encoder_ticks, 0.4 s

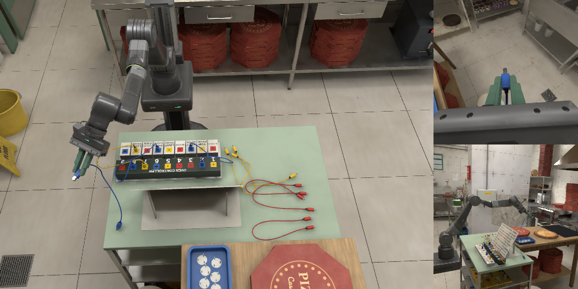R joints 5 42 43 -29 50 -149, 816 -202 476, 65 -43 -62, -47 -87 11, 14. Torso joints 537. Base. Camera 1491 225 1536, -58 1 -81, 3 100 -1
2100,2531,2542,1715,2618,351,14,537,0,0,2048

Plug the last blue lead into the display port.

2106,2453,2689,1731,2633,351,0,537,0,0,2048
